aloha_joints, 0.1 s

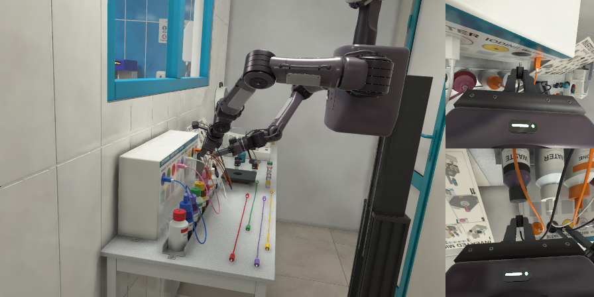R joints 64 67 -120 103 34 -28 79, 561 -291 174, 90 12 -42, -13 99 0, 14. L joints 91 -1 -124 71 -18 -7 -6, 600 -168 207, 42 -53 -73, -2 -81 58, 14. Torso joints 870. Base. Camera 330 1217 555, 13 -97 -22, -99 -15 8
[1.593, -0.010, -2.171, 1.238, -0.318, -0.116, -0.110, 0.13, 1.112, 1.166, -2.086, 1.800, 0.592, -0.481, 1.372, 0.13, 0.870, 0.000, 0.000, 0.000]

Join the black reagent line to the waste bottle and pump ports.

[1.593, -0.010, -2.171, 1.238, -0.318, -0.115, -0.110, 0.00, 1.112, 1.166, -2.086, 1.800, 0.592, -0.481, 1.372, 0.00, 0.870, 0.000, 0.000, 0.000]
